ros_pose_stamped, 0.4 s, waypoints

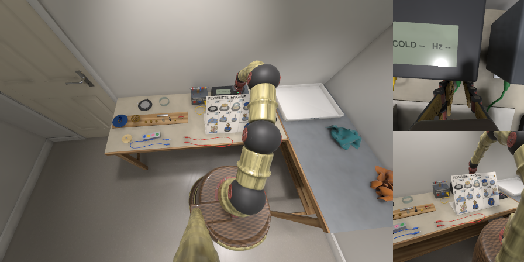R 738 -183 36, 1 0 -100, 10 -99 0, 22. Base. Camera 45 184 926, 45 -4 -89, -8 -100 0
pose: {position: {x: 0.7376, y: -0.1827, z: 0.0364}, orientation: {x: -0.999, y: -0.051, z: -0.005, w: 0.002}}
gripper: {position: 0.0220}
base: {forward: 0.0000, left: 0.0000, turn_left: 0.000}

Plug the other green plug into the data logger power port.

pose: {position: {x: 0.7382, y: -0.1827, z: 0.0373}, orientation: {x: -0.999, y: -0.051, z: -0.003, w: 0.002}}
gripper: {position: 0.0000}
base: {forward: 0.0005, left: -0.0001, turn_left: 0.000}
